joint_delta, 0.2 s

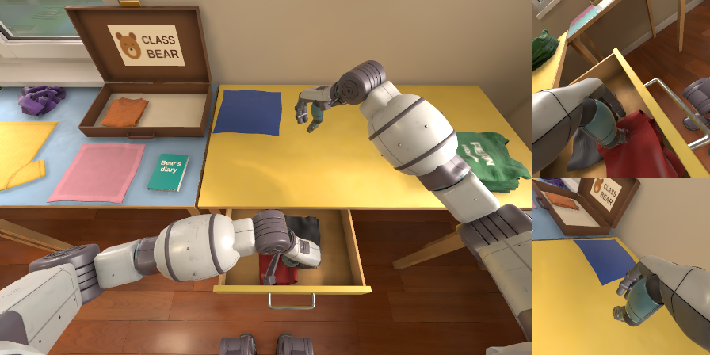R joints 61 36 -38 101 48 -69 10, 761 -138 856, -2 7 -100, 87 50 2, 26, tips 21 35 153, 30 81 155, 6 82 154. L joints 51 30 -77 121 38 -67 -10, 338 -94 666, 0 14 -99, -1 99 14, 28, tips 21 -34 153, 30 -83 155, 6 -82 155. Torso joints 465. Base. Head 0 58. Camera 193 0 1409, 53 0 -85, 0 -100 0

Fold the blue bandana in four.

R501499500499500500500500t500500501m500500500 L502503505511505498502499t500500500i500500500m500500500 B500500500
